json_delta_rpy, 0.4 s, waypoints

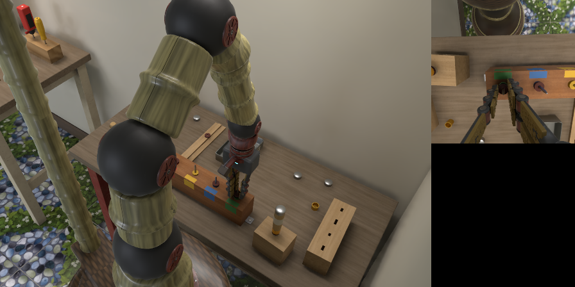R 408 141 915, -1 0 -100, -26 97 0, 19. Camera -124 -368 1871, 46 53 -72, 76 -65 1

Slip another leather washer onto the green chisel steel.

{"arm": {"position": {"x": 0.6, "y": -0.5, "z": -9.9}, "rotation": {"roll": 0.1, "pitch": -0.1, "yaw": 0.0}, "grip": 0.00}}
